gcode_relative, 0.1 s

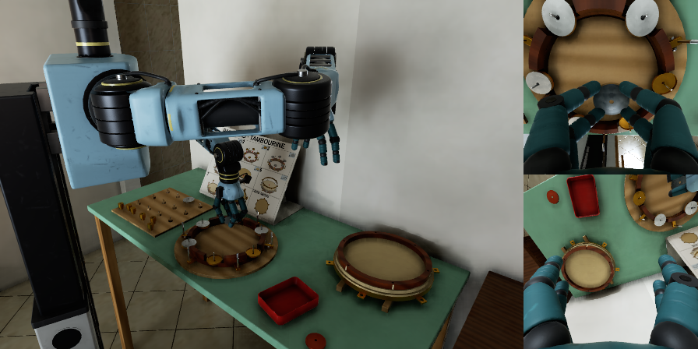R 522 -126 364, 0 0 -100, 0 100 0, 112, tips 19 -66 131, 19 66 131, -19 66 131, -19 -66 131. L 366 81 102, -1 1 -100, 35 -94 -1, 21, tips 19 17 129, 19 -20 130, -19 -15 129, -19 21 131. Base. Camera 8 -817 651, 43 82 -38, 89 -46 0

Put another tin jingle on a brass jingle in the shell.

T1 G91 G1 X0.0 Y-0.3 Z0.0
T2 G91 G1 X6.1 Y-22.7 Z-1.0 A0.0 B0.0 C0.0 S6.2
